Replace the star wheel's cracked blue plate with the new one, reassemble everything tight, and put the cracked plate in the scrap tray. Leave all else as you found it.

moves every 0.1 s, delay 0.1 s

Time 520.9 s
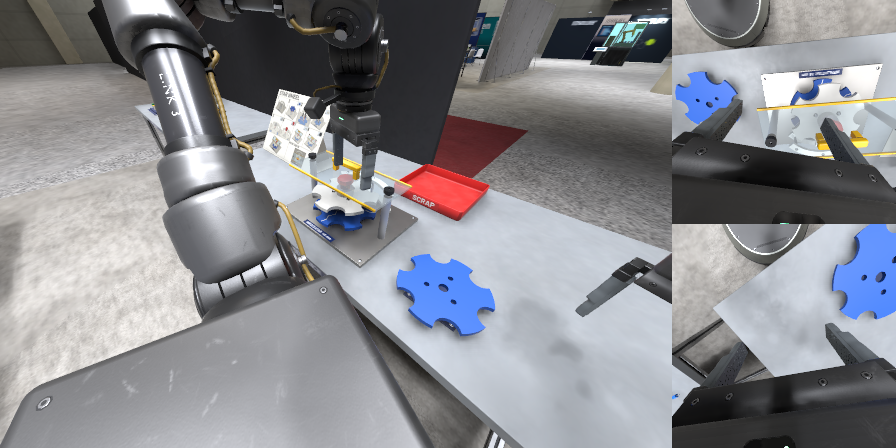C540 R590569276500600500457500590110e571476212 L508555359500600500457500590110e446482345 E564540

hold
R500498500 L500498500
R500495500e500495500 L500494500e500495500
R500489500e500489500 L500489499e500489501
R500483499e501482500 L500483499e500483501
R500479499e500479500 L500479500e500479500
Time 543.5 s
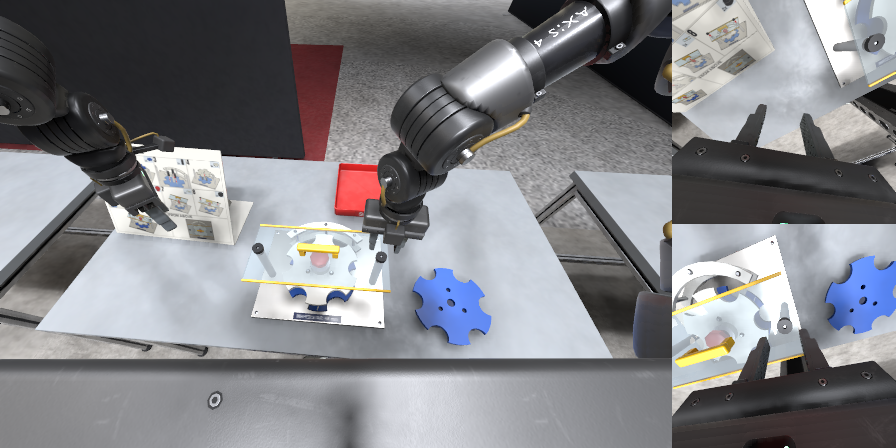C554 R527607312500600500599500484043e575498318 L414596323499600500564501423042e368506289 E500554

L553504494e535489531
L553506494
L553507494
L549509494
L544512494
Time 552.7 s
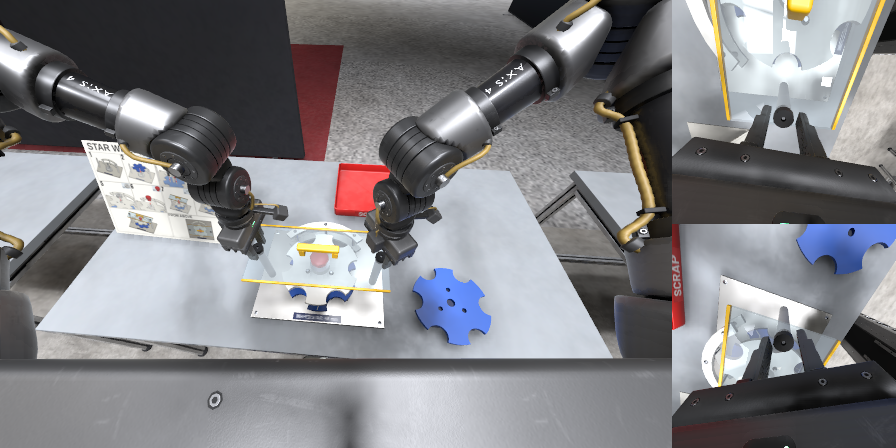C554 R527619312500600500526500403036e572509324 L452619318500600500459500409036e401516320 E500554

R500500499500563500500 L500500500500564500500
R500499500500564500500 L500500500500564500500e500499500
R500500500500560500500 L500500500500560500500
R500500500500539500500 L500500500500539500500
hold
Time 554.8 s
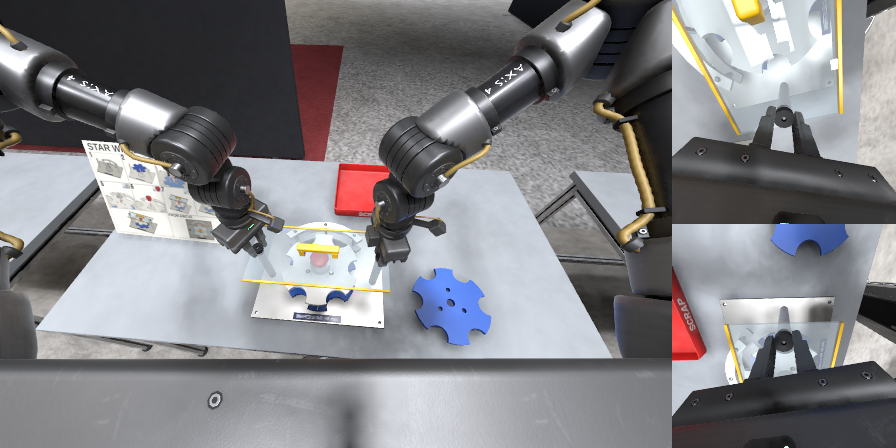C554 R527619312500600500535500406024e572509324 L452619318500600500468500405024e401516320 E500554

R500500500500437500500 L500500500500437500500
R500500500500437500500e500500500 L500500500500437500500
R500500500500437500500 L500500500500436500500
R500500500500436500500e499498499 L500500500500436500500e501498500
R500500500500437500500 L500500500500437500500
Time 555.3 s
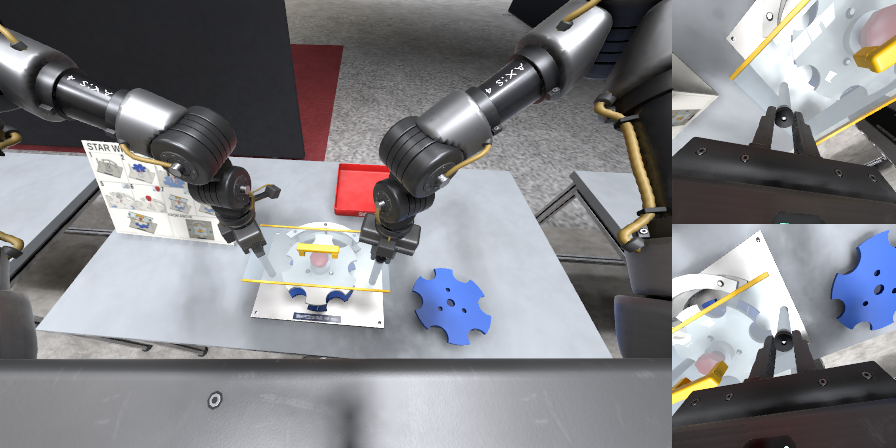C554 R527619312500600500600500491024e572509324 L452619318500600500572500430024e401516320 E500554

R500500500500436500500 L500500500500437500500
R500500500500436500500e500499500 L500500500500436500500e500499500
R500500500500436500500 L500500500500436500500
R500500500500437500500e498497499 L500500500500436500500
R500500500500436500500 L500500500500436500500
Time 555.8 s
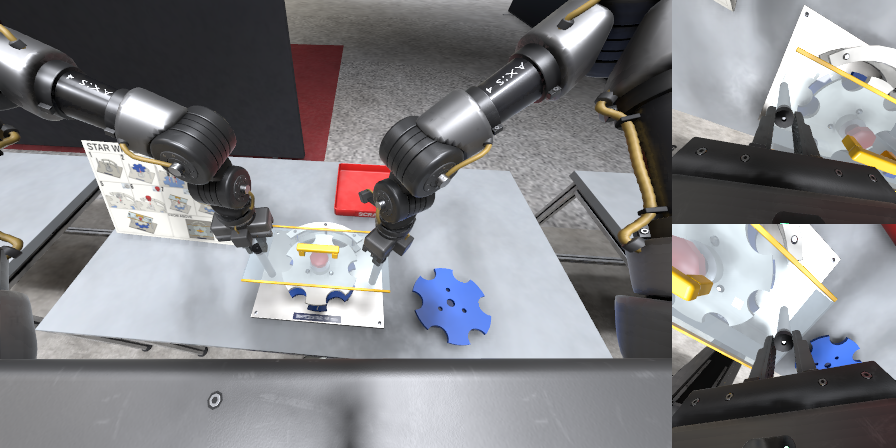C554 R527619312500600500551500586024e572508323 L452619318500600500594500534024e401516320 E500554

R500500500500436500500 L500500500500437500500e501498500
R500500500500436500500 L499500500500436500500
R500500500500437500500e500499500 L499500500500436500500
R500500500500437500500 L499500500500436500500
R500500500500436500500 L499500500500436500500e502497499
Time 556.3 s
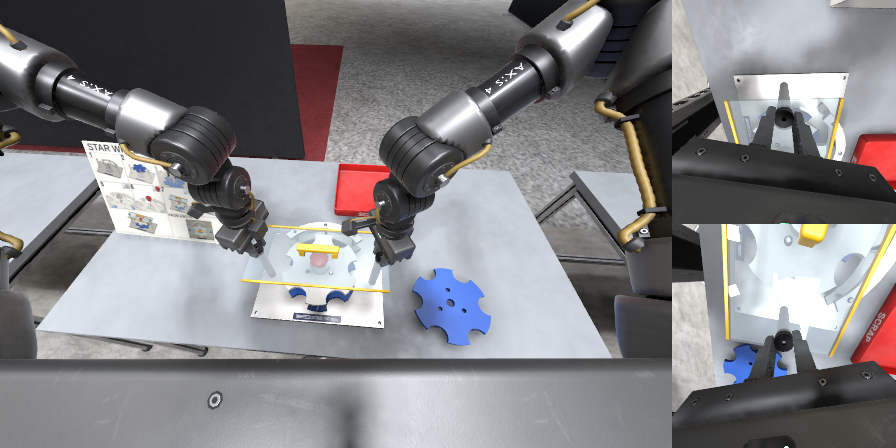C554 R527619312500600500445500584024e572508323 L452619318500600500510500600024e401516320 E500554

R500500499500436500500 L499500500500436500500
R500500499500436500500e499498499 L499500500500436500500
R500500499500436500500 L499500500500436500500
R500500499500450500500 L499500500500450500500
R500500499500473500500 L499500500500473500500
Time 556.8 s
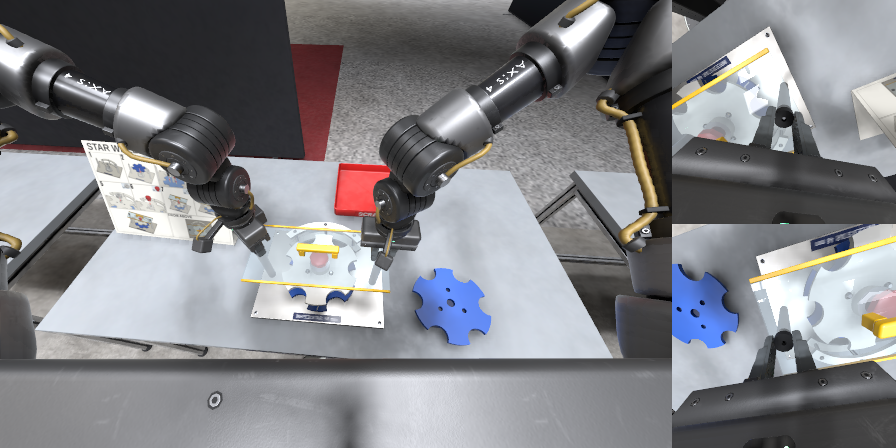C554 R527619312500600500401500488024e572508323 L452619318500600500415500553024e401515319 E500554

hold
hold
hold
R500500499500500500512 L499500500500501500512
hold
hold
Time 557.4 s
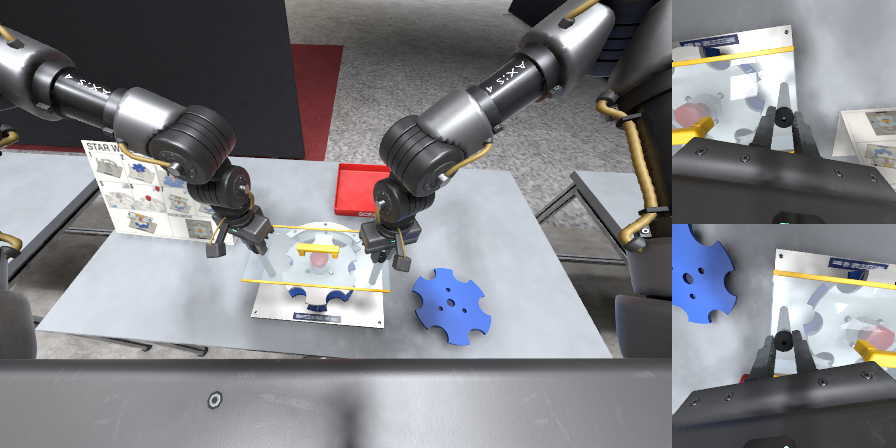C554 R527619312500600500403500474024e572508323 L452619318500600500409500541029e401516319 E500554

hold
hold
hold
R500500500500514500500 L501500500500513500500
R500500500500538500500e499498499 L501500499500537500500e503498501
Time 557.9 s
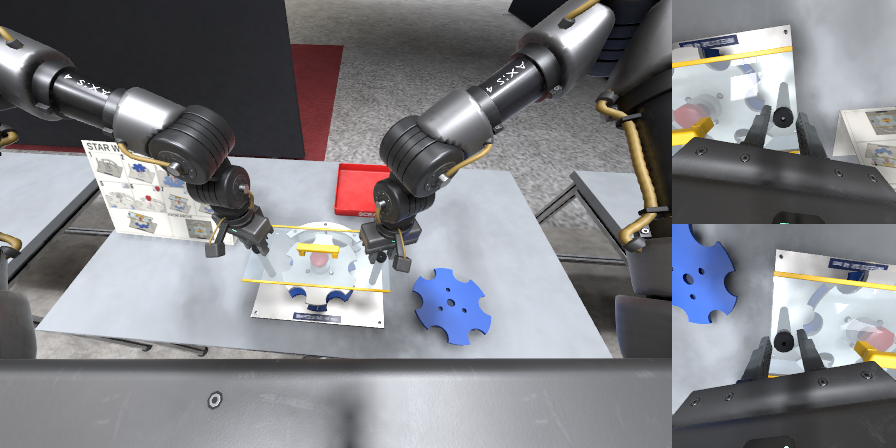C554 R527619312500600500402500480036e572508323 L452619318500600500412500547036e401516319 E500554

R500499500500556500500 L500500499500556500500
R500499500500562500500 L500499500500563500500
R500500500500564500500e500500500 L500500500500564500500e501499500
R500500500500564500500 L500500500500564500500
R500500500500563500500 L500500500500563500500
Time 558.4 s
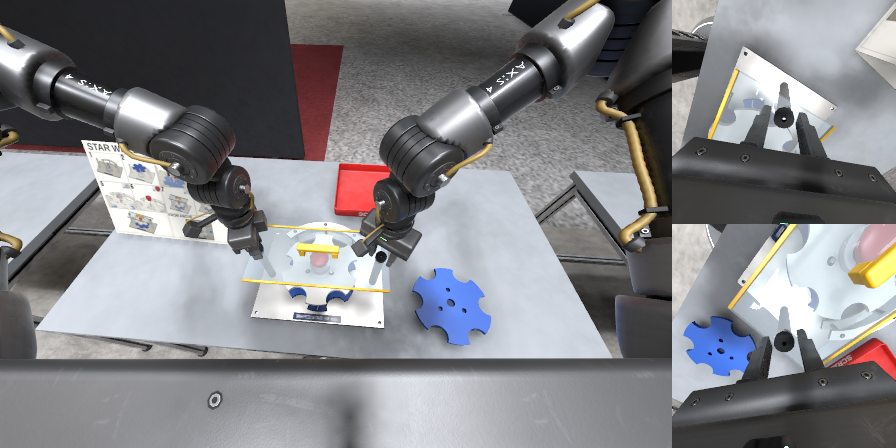C554 R527619312500600500435500576036e572508323 L452619318500600500498500600036e401515319 E500554

R500500500500563500500e500500500 L500500500500563500500e501500500
R500500500500564500500 L500500500500563500500
R500500500500564500500e499499499 L500500500500564500500
R500500499500564500500 L500500500500564500500
R500500500500563500500 L500500500500563500500e501498500
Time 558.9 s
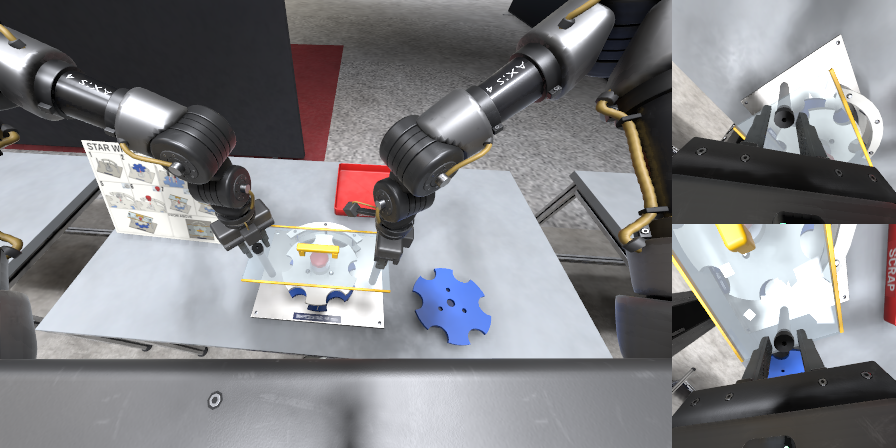C554 R527619312500600500540500592036e572508323 L452619318500600499589500545036e401516320 E500554

R500500500500563500500 L500499500500563500500
R500500500500564500500e499499500 L500499500500564500500
R500500500500564500500 L500500500500564499500
R500499500500563500500 L500500500500563499500
R500500500500563500500e500500500 L500500500500563500500e500499500
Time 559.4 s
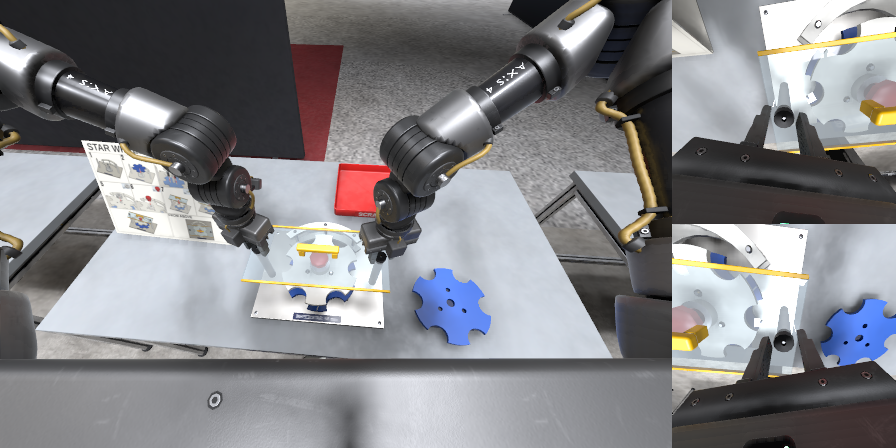C554 R527619312500600500600500504036e572509324 L452619318500600500580500440036e401516320 E500554

R500500500500563499500 L500500500500564500500
R501500500500564499500 L500500500500564500500
R500500499500564500500e500500500 L500500499500564500500e500499500
R500500500500564500500 L500500500500564500500
R500500500500564500500e501498500 L500500500500564500500
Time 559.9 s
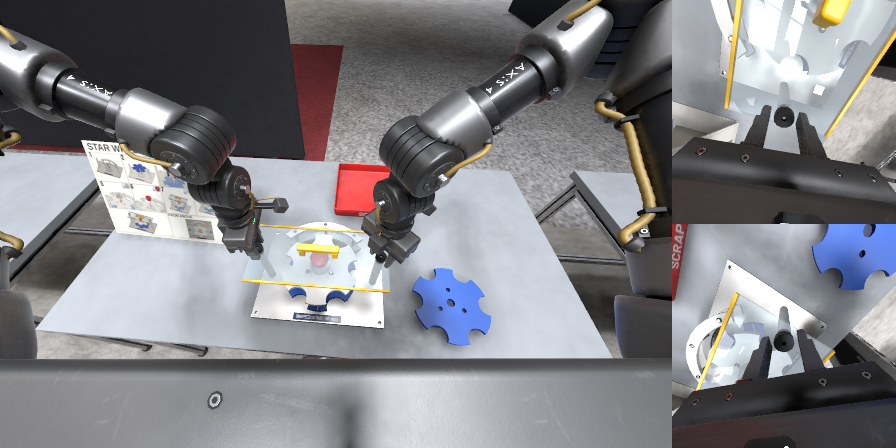C554 R527619312500600500547500412036e572509324 L452619318500600500480500402036e402516320 E500554

R500500500500564500500 L500500500500564500500
R500500500500564500500e500499500 L500499500500564500500e500499499
R500500499500564500500 L500500499499564500500
R500499500500564500500 L500500499499563500500e501498500
R500499500500550500500 L500500500500549500500
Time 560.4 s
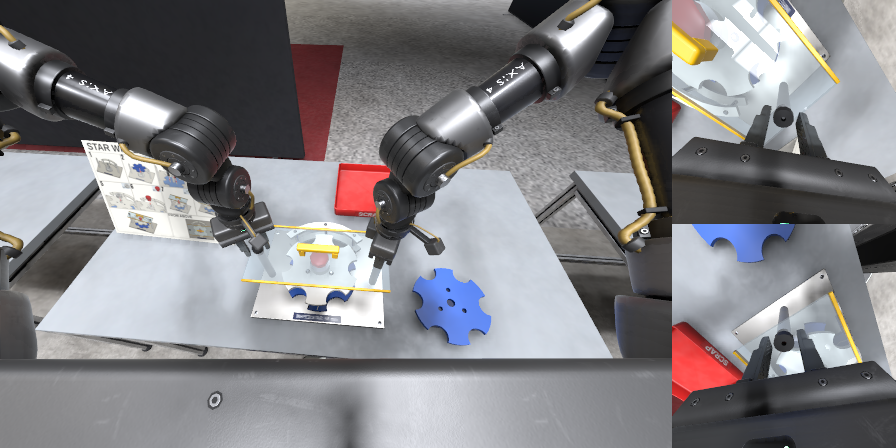C554 R527619312500600500440500420036e572509324 L452619318500600500403500475036e401516320 E500554

R500500500500527500500 L501499501500527500500
L500500500
hold
hold
R500500500500499500464 L500500499500500500464
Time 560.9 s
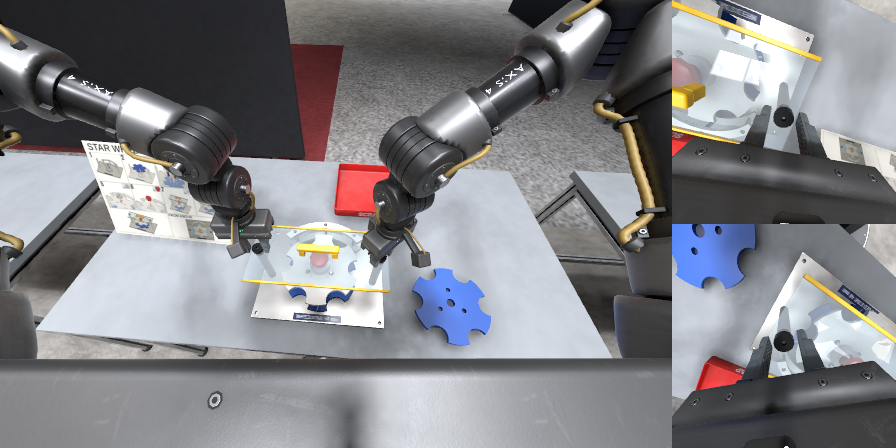C554 R527619312500600500423500436036e572509324 L452619318500600500400500499036e401516320 E500554

hold
hold
hold
hold
hold
R500499500500487500500 L500500500500486500500
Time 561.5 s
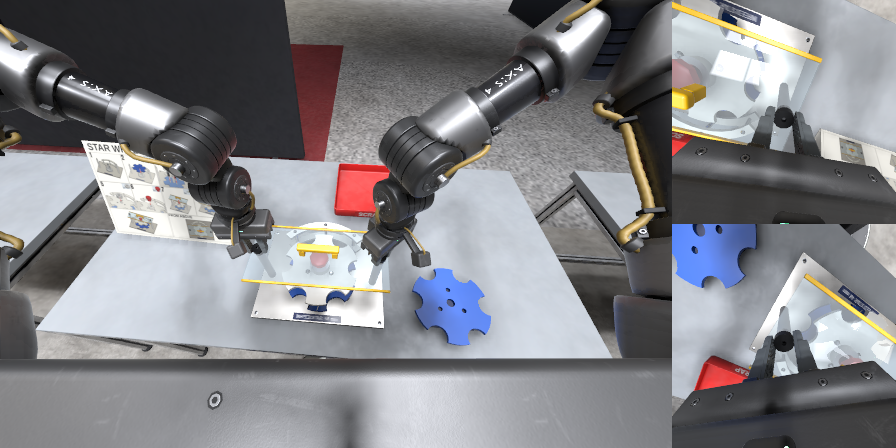C554 R527619312500600500424500435026e572509324 L452619318500600500400500499026e401516320 E500554

R500499500500463500500e500498499 L500500500500462500500
R500499500500445500500 L500500500500444500500
R500499500500437500500e500497499 L499500500500437500500e501498499
R500499500500437500500 L499500500500437500500
R500499500500437500500e500498499 L499500500500437500500
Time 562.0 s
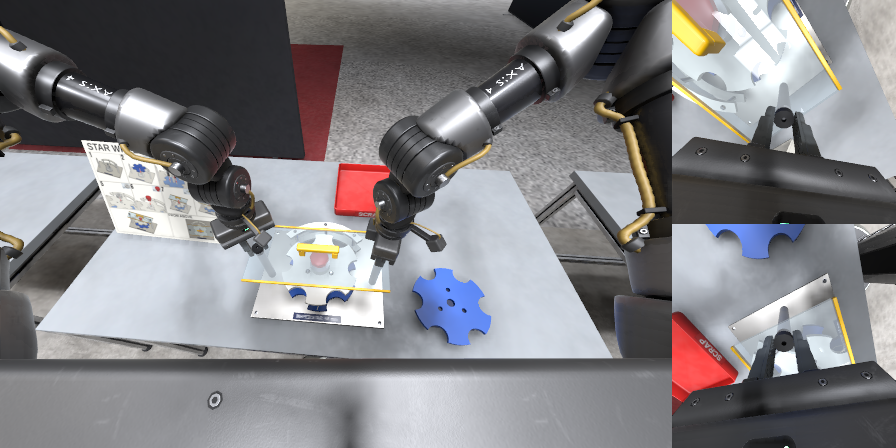C554 R527619312500600500490500400026e572509324 L452619318500600500430500429026e401516320 E500554

R500499500500436500500 L499500500500436501500
R500499500500436500500e500498499 L499500500500436501500e502499500
R500499500500436500500 L499500500500436501500
R500499500500436500500 L499500500500437501500
R500499500500436500500e500498500 L499500500500436501500e501498500
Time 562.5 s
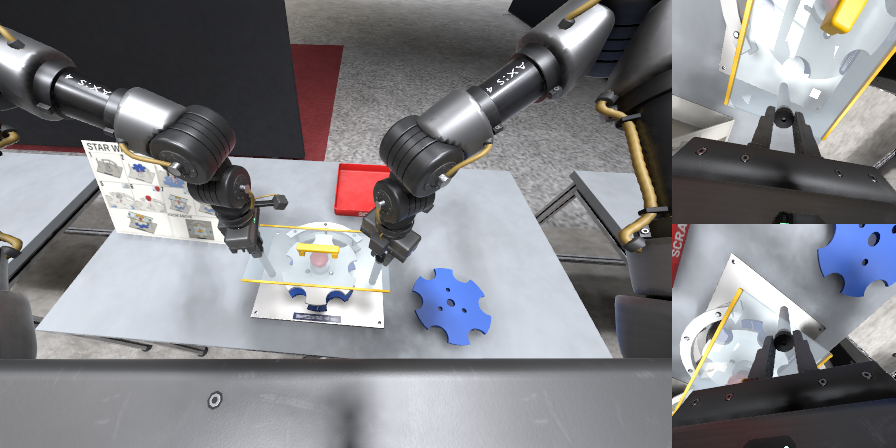C554 R527619312500600500586500449026e572509324 L452619318500600500534500406026e401516320 E500554

R500499500500437500500 L499500500500437501500
R500499500500437500500 L499500500500437500500
R500499500500436500500e499498499 L499499499500436500500e501498499
R500499500500436500500 L499499499500436501500
R500499500500436500500 L499499499500436500500
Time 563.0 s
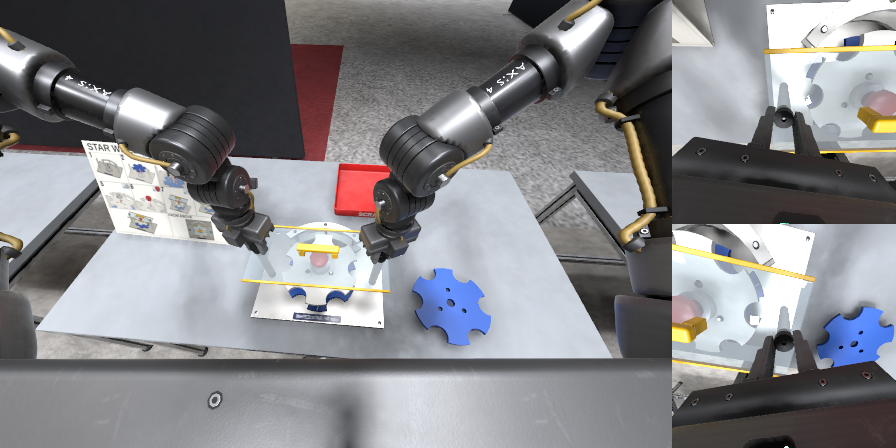C554 R527619312500600500584500555026e572508323 L452619318500600500599500490026e401516319 E500554

R500499500500436500500e500499499 L500499499500436500500e501499500
R500499500500437500500 L500499499500437500500
R500499500500436500500e499498499 L500499499500436500500e502498500
R500499500500436500500 L500499499500436500500
R500499500500436500500 L500499500500436500500e501498500
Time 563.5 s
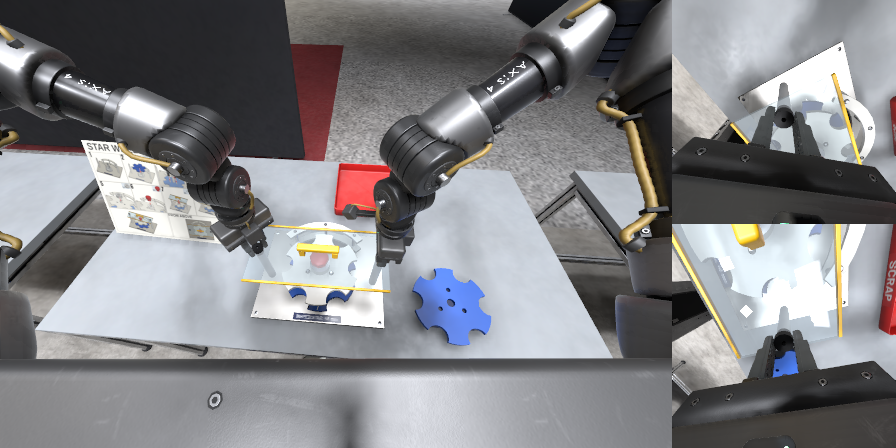C554 R527619312500600500487500599026e572508323 L452619318500600500552500585026e401516319 E500554

R500499500500436500500 L500499500499436500500
R500499500500437500500e499498499 L500499500500437500500
R500499500500436500500 L500499500500437500500e501498499
R500499500500436500500 L500499500500437500500
R500499500500436500500e501498500 L500499500500436500500
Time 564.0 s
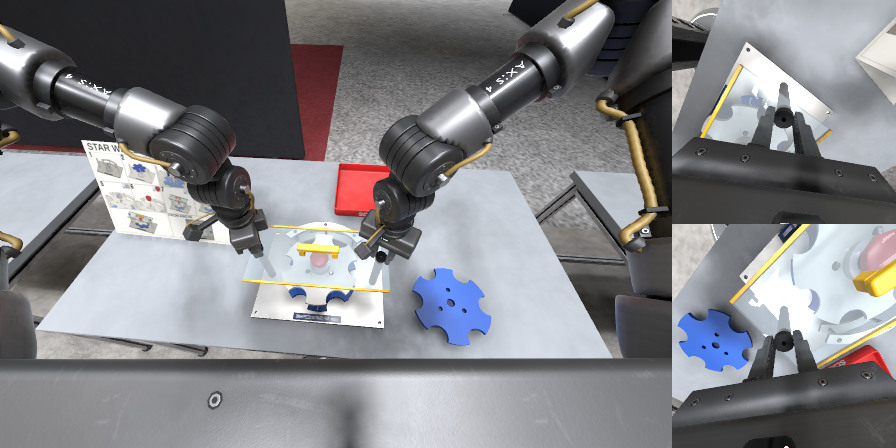C554 R527619312500600500405500531026e572508323 L452619318500600500446500584026e402515319 E500554

R500499500500450500500 L500499500500449500500
R500499499500473500500 L500499500500473500500
L500499500500492500500
hold
hold
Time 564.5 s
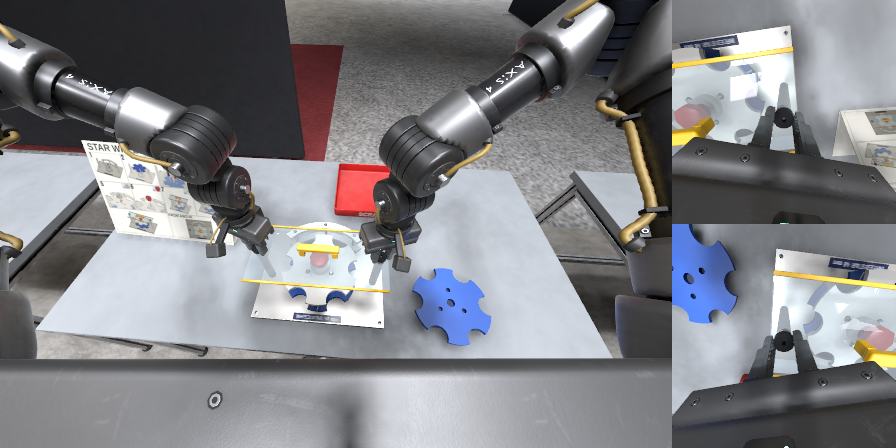C554 R527619312500600500403500474026e572508323 L452619318500600500409500541026e402516319 E500554

hold
R500499500500500500510 L500499500500500500510
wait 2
L500500500
R500500499500505500500 L500500500500504500500
R500500499500525500500 L500500500500525500500e500499500
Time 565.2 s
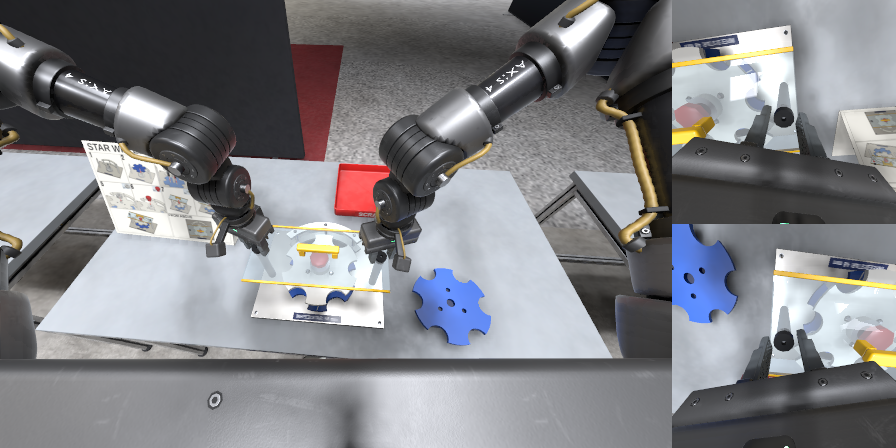C554 R527619312500600500403500475036e572508323 L452619318500600500409500542036e401516320 E500554

R500500500500548500500e501499500 L500500500500548500500
R500500500500560500500 L500500499500561500500
R500500500500563500500e501499499 L500500499500563500500e500499500
R500500500500564500500 L500500500500564500500
R500500500500564500500e501499500 L500500500500564500500
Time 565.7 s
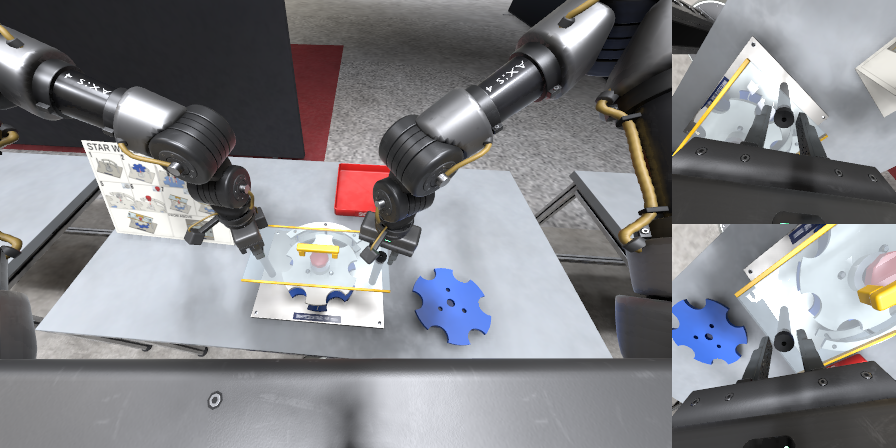C554 R527619312500600500419500559036e572508323 L452619318500600500474500597036e401515319 E500554

R500500500500565500500 L500500500500564500500
R500499500500564500500e501499500 L500500500500563500500e501498500
R500500499500564500500 L500500500500564500500
R500500499500563500500e500499500 L500499500500564500500
R500500500500564500500 L500500500500564500500
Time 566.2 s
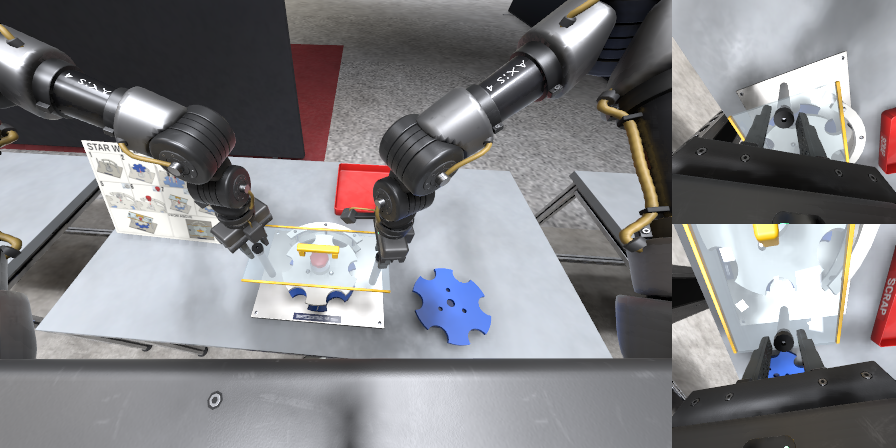C554 R527619312500600500519500598036e572508323 L452619318500600500576500565036e401516319 E500554

R500499500500563500500 L500500500500563500500e501499500
R500500500500564500500 L500500500500564500500
R501500500500564500500e498499499 L500499500500564500500
R501500500500564499500 L500500499500564500500
R500499500500564499500 L500500499500564500500e500499500
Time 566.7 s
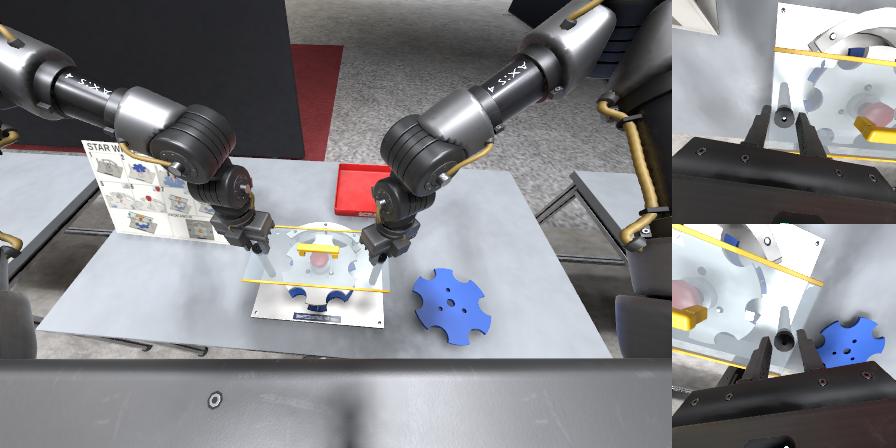C554 R527619312500600500597500526036e572508323 L452619318500600500591500459036e401516319 E500554

R499500500500563500500 L500500500500563500500
R500500500500563500500e500500500 L500499500500564500500
R501500499500563500500 L500500500500563500500
R500500500500563500500 L500500500500563500500e500498499
R499500500500563500500 L500500500499563500500
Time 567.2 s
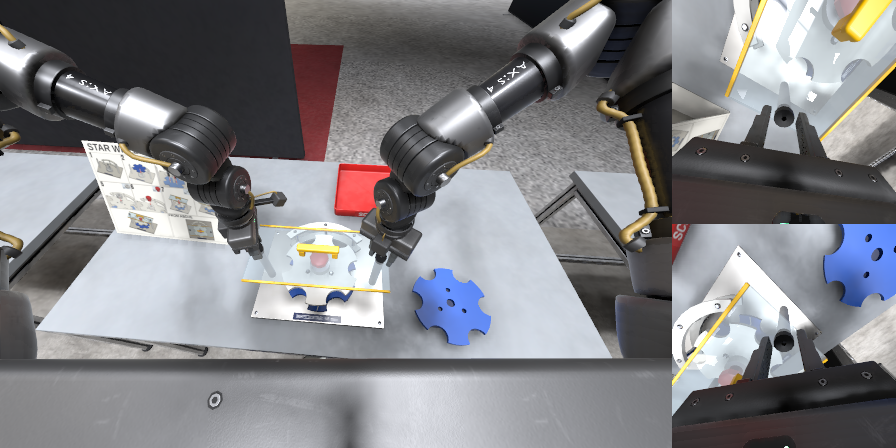C554 R527619312500600500565500424036e572509323 L452619318500600500502500400036e401516319 E500554

R500500500500563500500e498499499 L500499500499563500500
R501500500500564500500 L500500500500563500500
R500500500500564500500 L500500500500564499500e500501500
R500500500499564500500 L500500500500564500500
R500500500499559500500e499498499 L500500500500559500500
